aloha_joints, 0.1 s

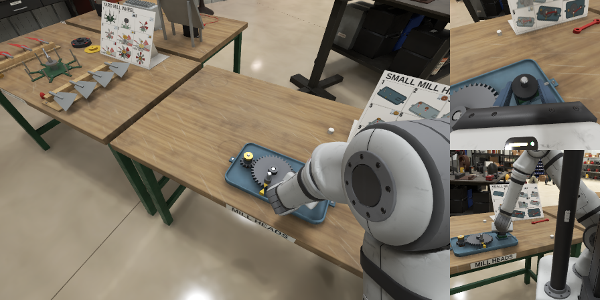R joints -71 35 124 71 -45 155, 375 455 58, 79 22 -57, 27 -96 0, 51. Torso joints 500. Base. Head 65 49. Camera -44 221 669, 28 60 -75, 91 -42 0
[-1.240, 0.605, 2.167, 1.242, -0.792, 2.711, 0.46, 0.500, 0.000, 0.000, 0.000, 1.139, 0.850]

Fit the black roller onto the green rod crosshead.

[-1.240, 0.618, 2.166, 1.230, -0.796, 2.727, 0.37, 0.500, 0.000, 0.000, 0.000, 1.139, 0.850]
